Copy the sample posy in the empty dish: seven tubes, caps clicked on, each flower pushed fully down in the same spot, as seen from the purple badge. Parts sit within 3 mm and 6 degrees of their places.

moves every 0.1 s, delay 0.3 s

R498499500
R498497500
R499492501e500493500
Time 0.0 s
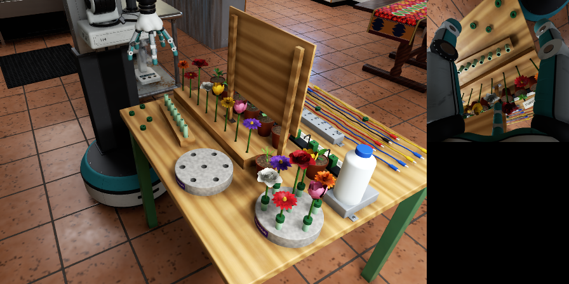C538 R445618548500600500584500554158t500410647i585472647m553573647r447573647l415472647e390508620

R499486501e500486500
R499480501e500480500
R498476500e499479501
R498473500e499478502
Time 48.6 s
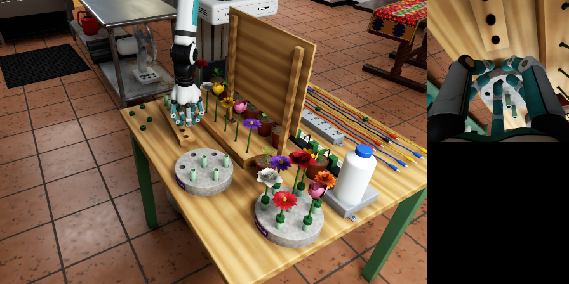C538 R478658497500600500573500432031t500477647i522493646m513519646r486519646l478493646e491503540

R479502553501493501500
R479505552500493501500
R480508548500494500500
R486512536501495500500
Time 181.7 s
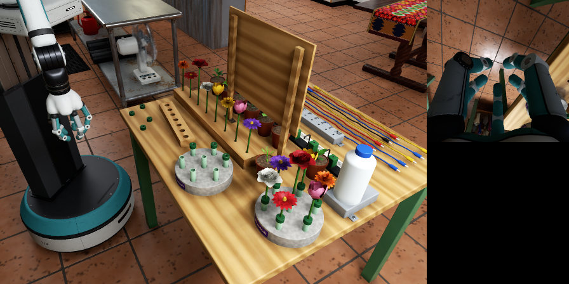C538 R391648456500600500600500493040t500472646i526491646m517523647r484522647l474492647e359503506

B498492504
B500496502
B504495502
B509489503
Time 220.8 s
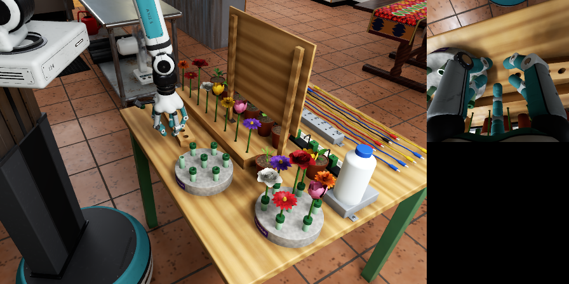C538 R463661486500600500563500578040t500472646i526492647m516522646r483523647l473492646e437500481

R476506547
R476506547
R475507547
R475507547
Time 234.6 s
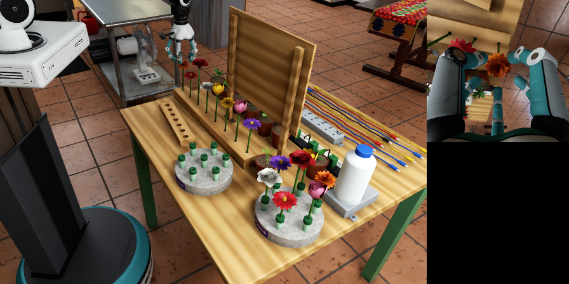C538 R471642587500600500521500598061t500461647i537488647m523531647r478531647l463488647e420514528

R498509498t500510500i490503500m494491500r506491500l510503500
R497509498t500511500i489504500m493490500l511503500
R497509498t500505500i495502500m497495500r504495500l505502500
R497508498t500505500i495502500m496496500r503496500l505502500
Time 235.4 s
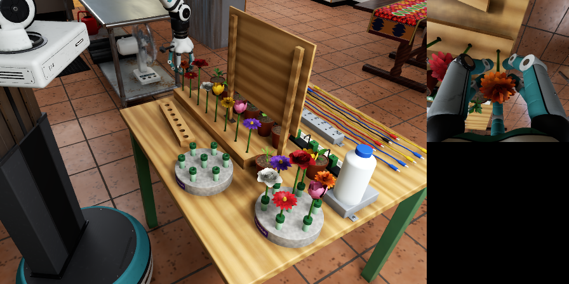C538 R470654586500600500521500598032t500476647i524492647m514519647r486519647l476492647e421520531

Rt500497501i504499502m502503502r498503502l496499502
Rt500502501i500500501m499499501r501499501l500500501
Ri500500502m499499502r501499502l500500502
Rt500503501i498501501r502497501l502501501
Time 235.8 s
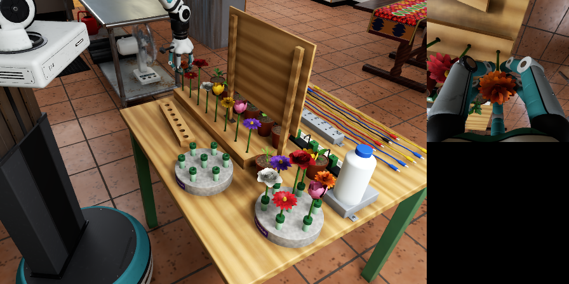C538 R470654586500600500521500598021t500480645i518494644m511514645r489515645l482494644e421520531

Rt500505500i496501500m498497500r503496500l503501500
Rt500501500i496502500m497496500r500499500l504501500
Rt500499500i496502500m497496500l504501500
Ri496501500m497496500l504501500
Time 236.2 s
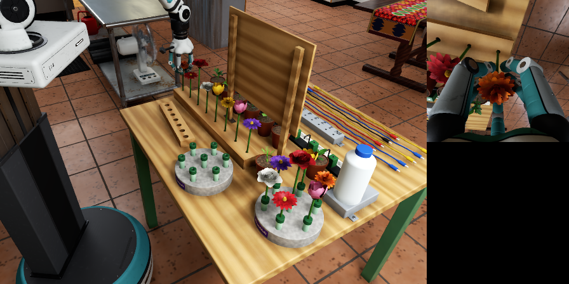C538 R470654586500600500521500598019t500482647i518494646m510514647r490514647l482494646e421520531

Ri495501500l504501500
Ri495501500l505501500
Rt500504498i496501497m497496497r504496497l504501497
Rt500510495i488504492m492489492r509488492l512504492
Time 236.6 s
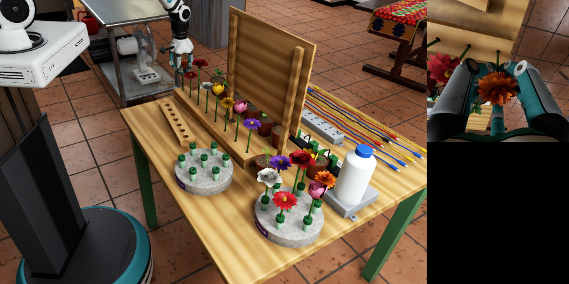C538 R470654586500600500521500598016t500482647i514496647m507510647r490513647l485495647e421520531

Rt500516491i482507486m488482485r513482486l518506486
Rt500514492i482507486m488483485r513483486l518506487
hold
Ri483506487
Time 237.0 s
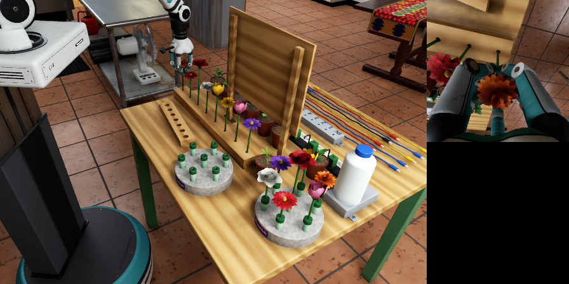C538 R470654586500600500521500598008t500485645i509496645m505507645r492510645l491497644e421520531

hold
Rt500509495i483507487m488485487r511486488l517508488
Rm488486487
Rt500509494l516509488
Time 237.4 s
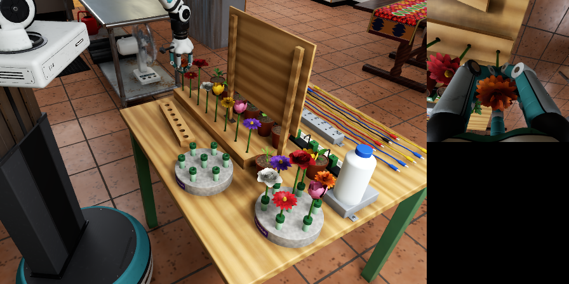C538 R470654586500600500521500598001t500490643i508496644m504504644r494507643l492495643e421520531

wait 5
R497488498
R496477496
R496466493
R496463487
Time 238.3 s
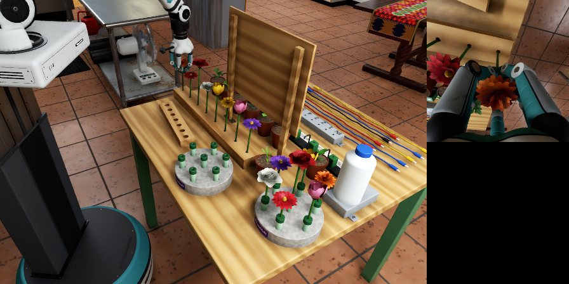C538 R470652586500600500521500598001t500490643i508496644m505504644r494507643l492496644e421519530

R495465473t500508495i482507487m487487488l516510488
R493471458
R494477449
R497480447
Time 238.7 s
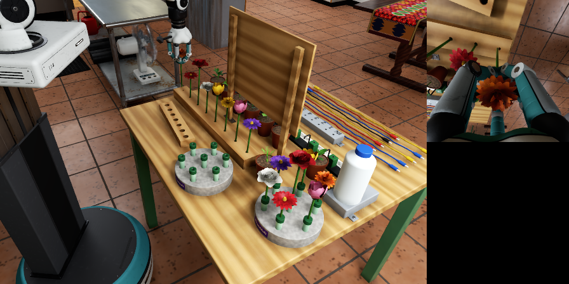C538 R469640583501600501521499598001t500490643i508496644m505504644r494507643l492496644e418510526

R502483447
R506484447
R510485447
R513485447
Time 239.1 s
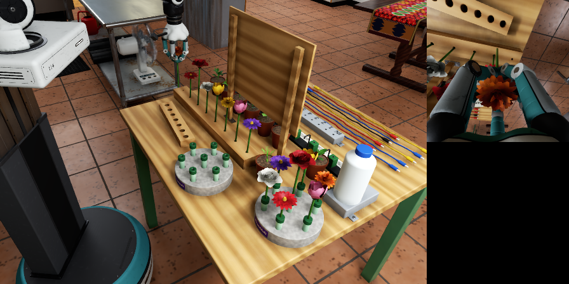C538 R467630559501600501521499598001t500490643i508497644m504505644r494507643l492496644e415492511

R516487448
R519488449i482507486m487487487l516511487
R521490449
R523490450499500500500
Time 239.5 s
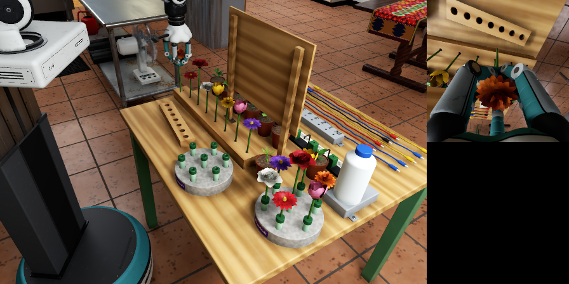C538 R473624537500600501521499598001t500490643i508497644m504505644r494507643l492496644e415485499

R524491450
R524491450
R524491450
R524491451
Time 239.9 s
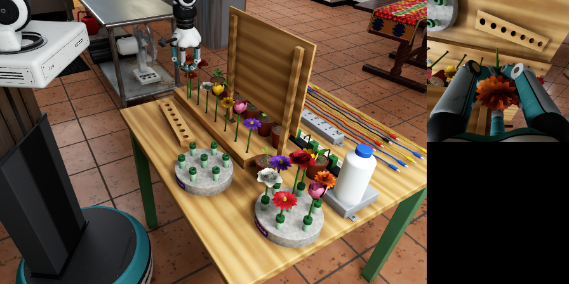C538 R481621518500600501521499598001t500490643i508497644m504505644r494507643l492496644e417484491

R525492451l516511487
R525492451
R525493450
R525493450
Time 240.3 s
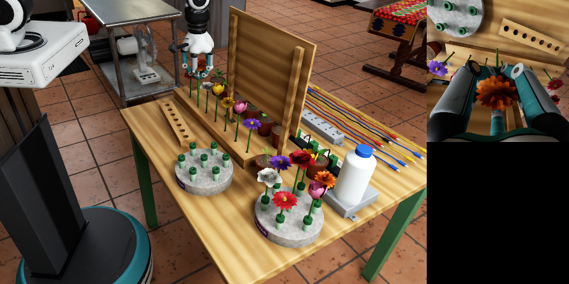C538 R494617494500600501521499598001t500490643i508497644m504505644r494507643l492496644e421484479

R525494451m486488488l516512487
R525495451
R524499452t500507496
R522504456
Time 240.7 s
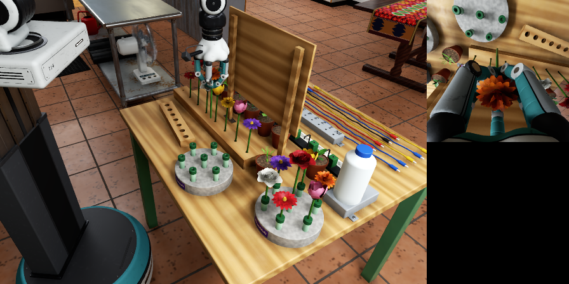C538 R505614473500600501521499598001t500490643i508497644m504505644r494507643l492496644e426487471

R515511470
R507514484
R502510494i482507485
hold
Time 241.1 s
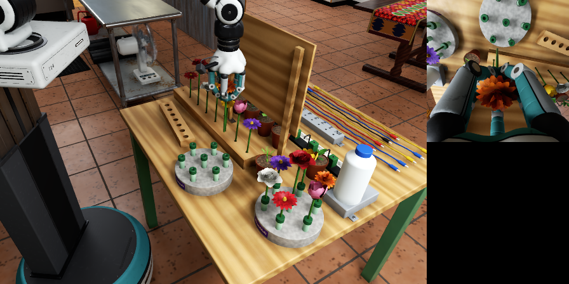C538 R514616456500600501521499598001t500490643i508497644m504505644r494507644l492496644e432494463

hold
hold
hold
R498510498
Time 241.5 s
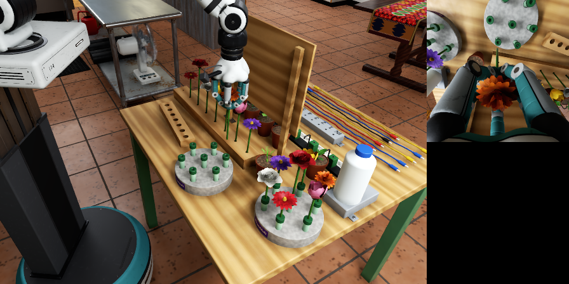C538 R515619454500600500521500598001t500490643i508497644m504505644r494507644l492496644e433495462

R496521497501500500500
R495527497502500500500
R496526496502500499500
R497522497
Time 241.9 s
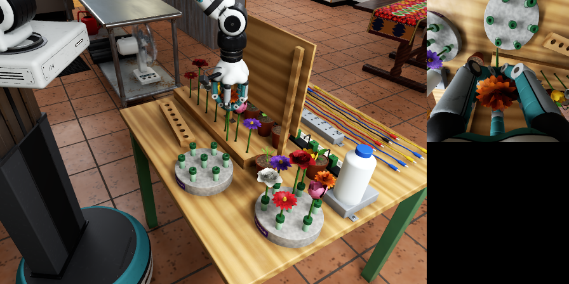C538 R514624454500600501521499598001t500490643i508497644m504505644r494507644l492496644e435497462

R499516499501500500500l516512486
R501511501501500500500
R501510502
R501509502
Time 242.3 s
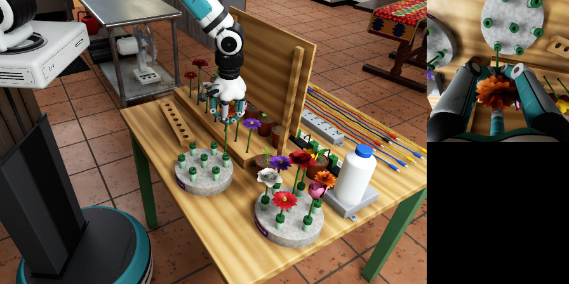C538 R514633454500600503521497598001t500490643i508497644m504505644r494507644l492496644e438502461

R501510501
R499512499
R498513498m486489488
R498509498
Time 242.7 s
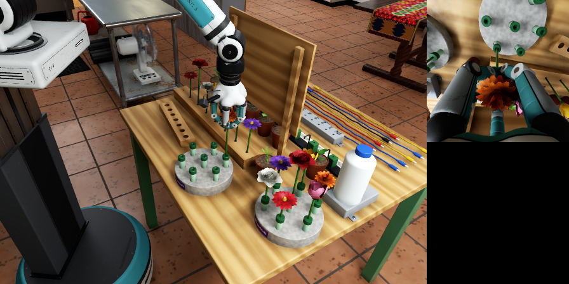C538 R515638454500600503521497598001t500490643i508497644m504505644r494507644l492496643e441505461

Rt500506496
hold
hold
R499507500
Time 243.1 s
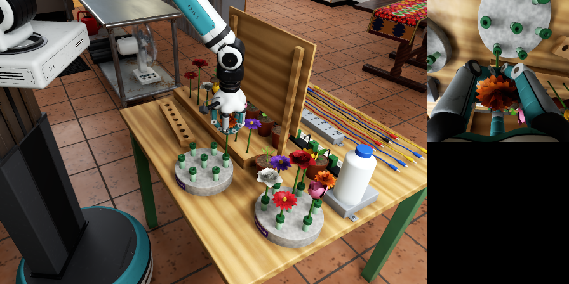C538 R514642454500600503521497598001t500490643i508497644m504505644r494507644l492496643e442507460

R499516500
R499522500l516513486
R499523499
R498521499
R498517499
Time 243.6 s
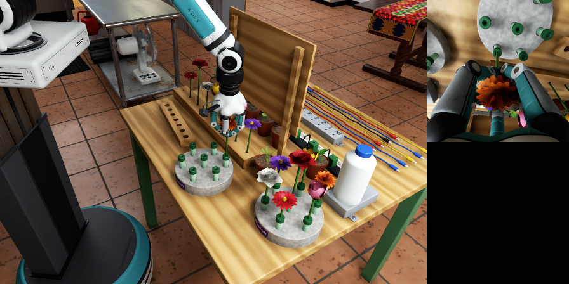C538 R514647454500600503521497598001t500490643i508497644m504505644r494507644l492496643e444511460

R499509499
hold
hold
Rt500504497i486505489m490491491r509489491l513509490
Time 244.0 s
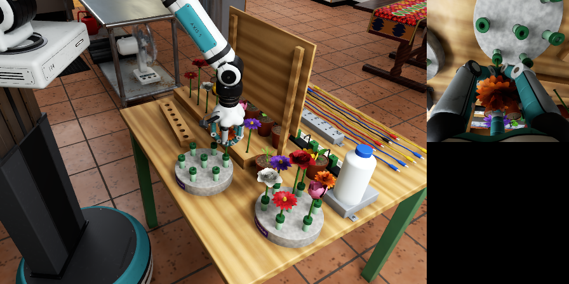C538 R514655454500600503521497598001t500490643i507497644m504505643r494507644l492496643e447516460

Rt500501499i495502497m496497497r503496497l505503497
Rt500499500i500499500m500501500r500501500l499500500
Ri501500500
Ri501500500m500501500r500500499
Rt500499500r500500499l499500500
Rt500497500i503499499m501502499r499501499l497500499
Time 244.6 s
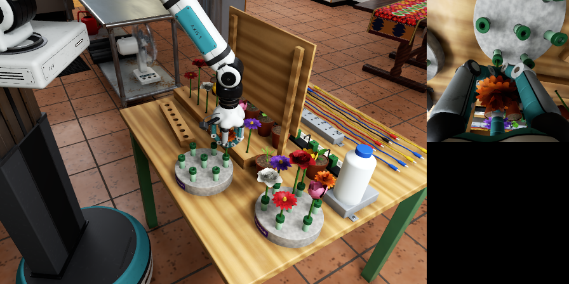C538 R514655454500600503521497598004t500489643i508497644m505506644r493509644l491496644e447516460

Rt500491502i511497501m504508501r496505501l492498501
Rt500487503i515496502m508513502r494510502l488497502
R499499500t500485502i516496502m509514502r492512502l486496502
Ri511497502m507511502l489497502
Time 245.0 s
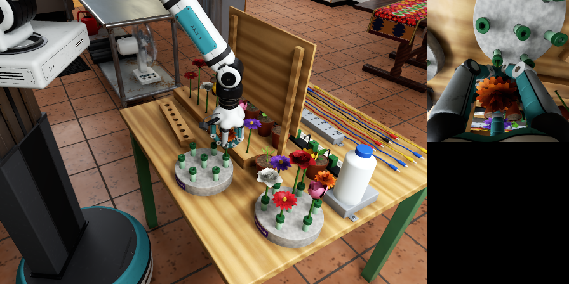C538 R514655454500600503521497598008t500486643i511496644m506507644r491511644l488495643e447516460

Rt500495501m505507501r496506501
hold
R499497499t500496500i504498500m504504500r497504500l495499500
R499494499t500493500i507497500m505506500r496506500l492498500
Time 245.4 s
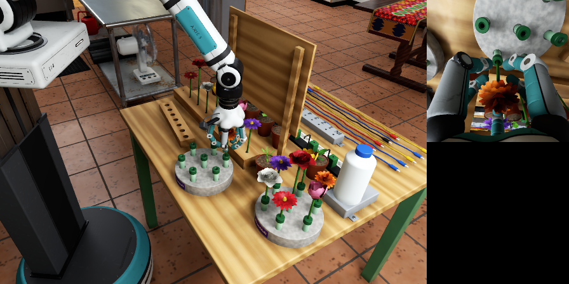C538 R514656454500600503521497598039t500471646i527492646m515522646r484522646l474491646e447516460

R499493499499500500500t500490500i510497500m507508500r494508500l490497500
R499493499t500490500i510497500m507509500r494509500l490496500
R499493500499500500500
R499493500
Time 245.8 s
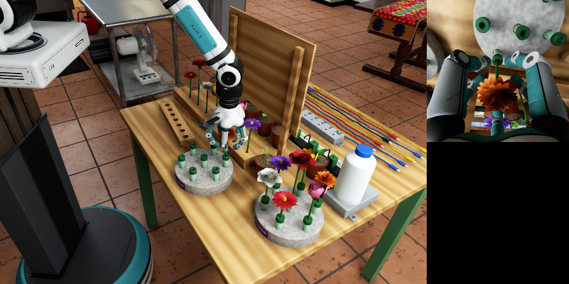C538 R514655454500600503521497598049t500467646i531490646m519526646r481526646l470490646e447516460

R499494500499500500500
R498494499
R498494499499500500500
R499492499
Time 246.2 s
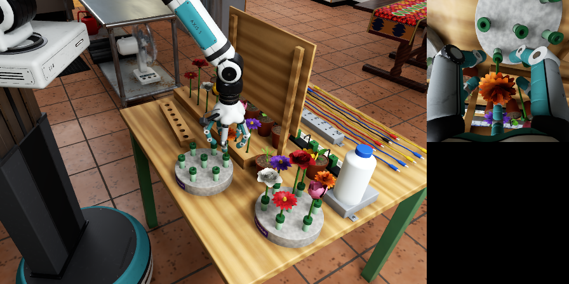C538 R514652454500600502521498598069t500457646i540487646m525535646r475534646l460487646e446513461

R500487499
R499481499
R498475499
R499469500t500499500i501499500m500501500r499501500l498500500
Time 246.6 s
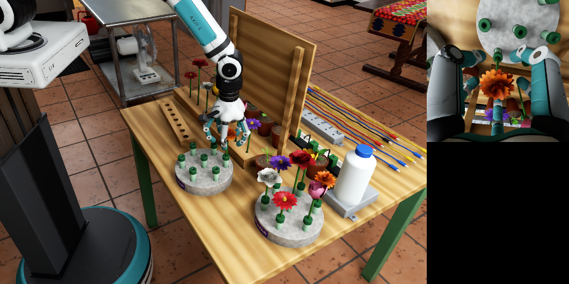C538 R514650454500600500521500598070t500457646i541487646m526535646r475535646l460486646e445512461

R501466501500502500500
R504467504500506500500
R511474510500511500500i501500500
R519482517500515500500
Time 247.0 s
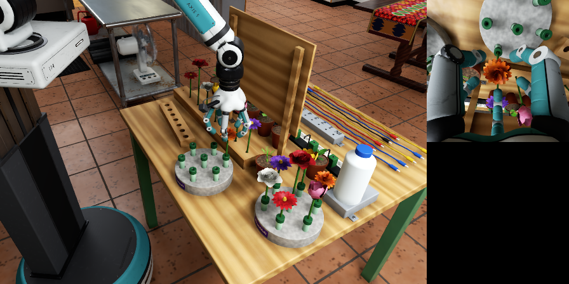C538 R514638454500600500522500598071t500457646i541487646m526535646r475535646l459486646e440504462

R524490521500517501500
R525495522500518500500
R525499522500519500500
R523503521501519500500
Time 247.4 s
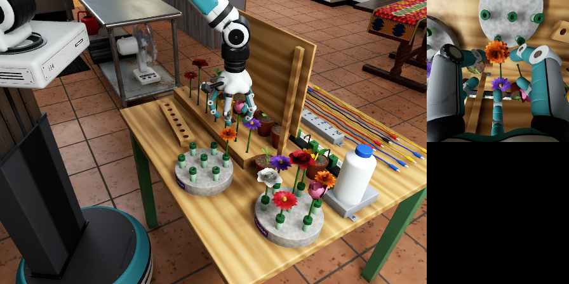C538 R521628460500600500538500592072t500456646i542486646m526536646r474536646l458486646e440504465

R521513518501518500500
R518521515500516499500
R511524510500511499500
R504520504500507499500
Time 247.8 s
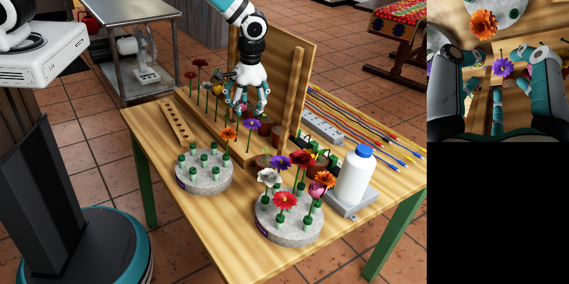C538 R530628468499600500560500580072t500456646i542486646m526536646r474536646l458486646e444510468

R500512500
hold
hold
hold
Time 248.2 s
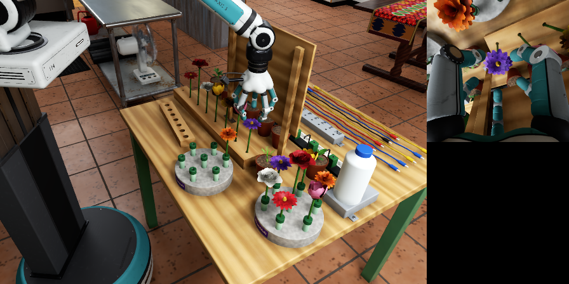C538 R536638473500600500573501568072t500456646i542486646m526536646r474536646l458486646e449521471

R499510499
R499520499t500501500i499500500m500499500r501499500l501500500
R498524499t500504500i495502500m497496500r503496500l504501500
R498520499t500508500i492503500m495493500r505493500l508502500
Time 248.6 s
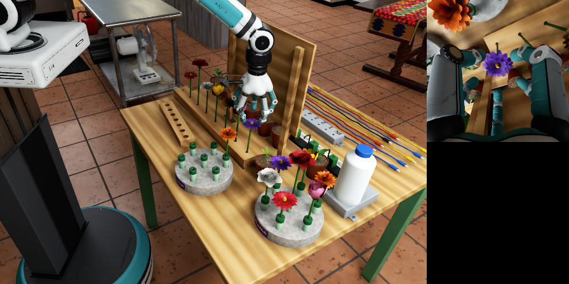C538 R536639473500600500573500568072t500456646i542486646m526536646r474536646l458486646e450521471

R498515499t500510500i490503500m494491500r506492500l510503500
R498511498t500511500i489503500m493491500r507491500l511504500
R498509498t500497500i489504500m502502500r498502500l511504500
R498509498t500501500i498501500m499499500r501499500l502501500
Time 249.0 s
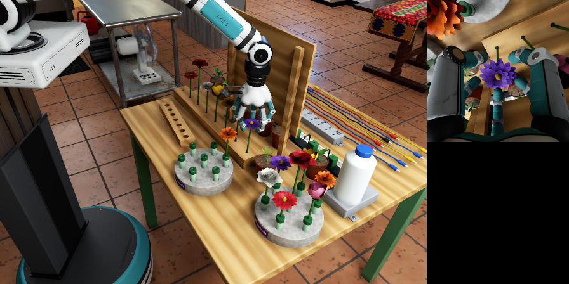C538 R536649473500600500573500568062t500461646i537488646m523532646r477531646l463488646e452527471

R497510499t500512496i486505494m490487494r510487494l513504494
R497510499t500501500i498500500m499499500r501499500l501500500
R498509499t500500501i497501501m500499501r500499501l502501501
R498508498t500500502m501501503r499501503l499500503
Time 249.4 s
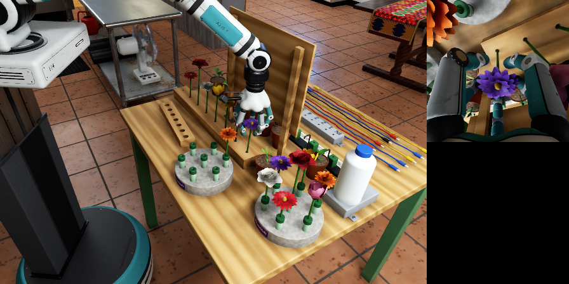C538 R536654472500600500573500568053t500466646i527491646m520528647r480528646l472491646e453530471

Rt500503501i500500501
Rt500505500m497496500r503496500
Rt500504498i494502497m496494497r504494497l506502497
Rt500512495i483505492m490486492r510486492l516505492
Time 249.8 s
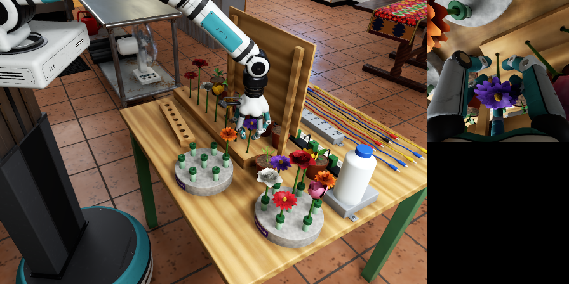C538 R535658472500600500573500568042t500471647i523493647m517524647r483524647l476492647e453533471

Rt500502500i498501500m499498500r501498500l502501500
Rt500501502i501500503m500500503r500500503l500500503
Rt500499503i503499504m502502504r498502504l497499504
Rt500503501i499500502m499498502r501499502l502500502
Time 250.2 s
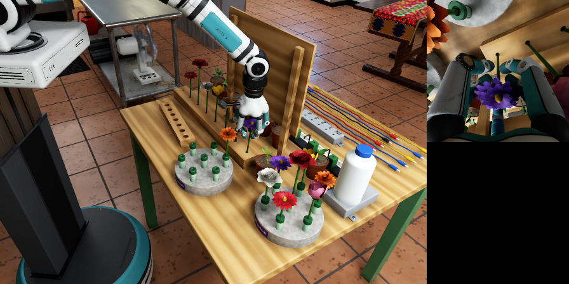C538 R535658472500600500573500568021t500479644i514495642m510514643r490514643l485495642e453533471

Rt500505500i496501500m497496500r503496500l504501500
Rt500505500i495502500m496496500r503496500l505501500
Rt500505500i495502500m496495500r504495500l505502500
Rt500505500i495502500m496495500r504495500l505502500
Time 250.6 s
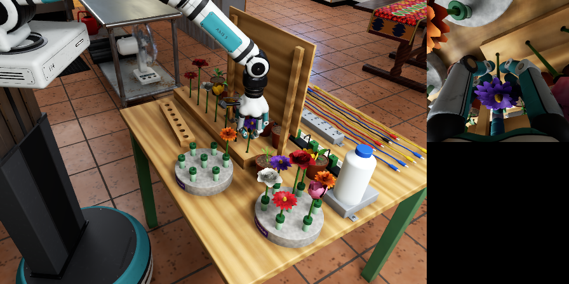C538 R535658472500600500573500568023t500480647i516495647m512515647r488516647l483494647e453533471

Rt500505500r504495500
Ri498501499m498497499r502497499l502501499
Rt500507495i488504492m492489492r507490492l512504492
Rt500513492i480506487m488483486r512483486l519506487
